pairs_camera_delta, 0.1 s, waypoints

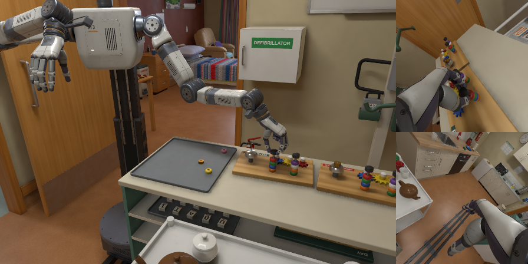R -425 -151 878, 2 92 39, -4 39 -92, 96, tips 15 -12 123, 21 106 124, 4 106 125, -13 107 122, -28 104 102. L 305 74 1154, 2 92 39, -90 -15 40, 20, tips 17 -30 124, 23 -64 125, 7 -65 125, -9 -41 57, -21 -40 52. Base. Camera 640, -2 -92 -39

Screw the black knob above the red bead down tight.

R: position x=+0 y=+0 z=+0 rotation rx=+0.0 ry=+0.0 rz=+0.1 | L: position x=+1 y=+1 z=+0 rotation rx=+0.1 ry=+24.0 rz=+10.4 grip=-14 thumb thumb_x=-1 thumb_y=-10 thumb_z=-3 index index_x=-1 index_y=+6 index_z=-1 middle middle_x=+0 middle_y=+5 middle_z=-2 ring ring_x=+0 ring_y=+0 ring_z=+0 little little_x=+1 little_y=+0 little_z=+0
